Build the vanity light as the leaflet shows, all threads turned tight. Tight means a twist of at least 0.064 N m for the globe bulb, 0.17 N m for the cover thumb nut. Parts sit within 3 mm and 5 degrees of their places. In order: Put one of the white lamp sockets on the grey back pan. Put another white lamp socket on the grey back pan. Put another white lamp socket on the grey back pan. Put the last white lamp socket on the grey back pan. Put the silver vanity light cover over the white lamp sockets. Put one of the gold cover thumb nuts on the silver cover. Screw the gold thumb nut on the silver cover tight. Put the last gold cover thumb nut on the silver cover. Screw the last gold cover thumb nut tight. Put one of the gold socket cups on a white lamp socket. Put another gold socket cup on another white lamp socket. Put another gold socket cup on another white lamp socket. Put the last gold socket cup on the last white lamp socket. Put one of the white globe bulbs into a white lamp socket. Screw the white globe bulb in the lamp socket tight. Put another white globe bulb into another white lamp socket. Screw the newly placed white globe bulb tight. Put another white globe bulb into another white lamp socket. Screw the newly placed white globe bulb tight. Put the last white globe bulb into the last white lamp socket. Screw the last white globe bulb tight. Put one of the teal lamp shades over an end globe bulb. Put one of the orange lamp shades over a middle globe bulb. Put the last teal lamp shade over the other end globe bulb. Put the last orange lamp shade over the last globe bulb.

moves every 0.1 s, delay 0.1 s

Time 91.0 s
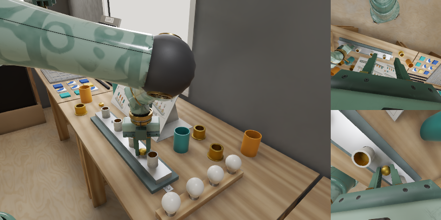C528 R483616387500600500600500497024e502523328 L411529414500600500434500575048e340469429

R500500499501555500500
R500500499501554500500
R499500499500554500500e500502498
R499500500500554501500
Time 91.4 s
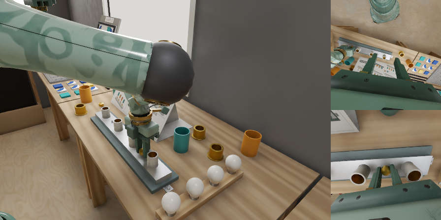C528 R483616387501600500566500425024e501526326 L411530414500600500434500575048e340469430

R499500500501555501500
R499500500501555500500
R500500499501554500500
R500500499501554500500
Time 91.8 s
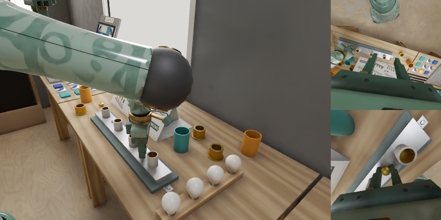C528 R483616387501600500489500401024e501527325 L411530414500600500434500575048e340469429

R500500499501555500500
R500500500501554500500e499502498
R500500500501554500500
R500500500501555500500
